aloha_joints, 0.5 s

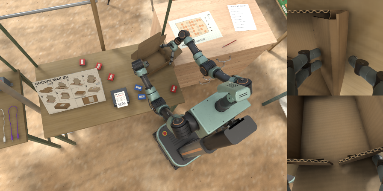R joints 48 2 50 43 -96 6, 647 -101 26, 0 66 -75, 100 -3 -2, 126, tips 0 -88 138, 12 84 141, -12 75 146. L joints 38 -5 79 15 -102 -82, 636 118 47, 21 -34 -92, 3 94 -34, 47, tips 0 32 145, 12 -32 147, -12 -31 146. Torso joints 695. Base. Camera 40 595 1601, 24 -22 -95, -54 -84 6
[0.659, -0.095, 1.371, 0.268, -1.785, -1.425, 0.37, 0.000, 0.032, 0.145, 0.012, -0.032, 0.147, -0.012, -0.031, 0.146, 0.836, 0.032, 0.868, 0.747, -1.681, 0.110, 1.00, 0.000, -0.088, 0.138, 0.012, 0.084, 0.141, -0.012, 0.075, 0.146, 0.695, 0.000, 0.000, 0.000]

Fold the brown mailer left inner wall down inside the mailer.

[0.651, -0.105, 1.370, 0.213, -1.781, -1.438, 0.35, 0.000, 0.032, 0.145, 0.012, -0.026, 0.146, -0.012, -0.032, 0.146, 0.841, 0.031, 0.853, 0.743, -1.682, 0.113, 1.00, 0.000, -0.086, 0.139, 0.012, 0.078, 0.145, -0.012, 0.077, 0.145, 0.694, 0.000, 0.000, 0.000]
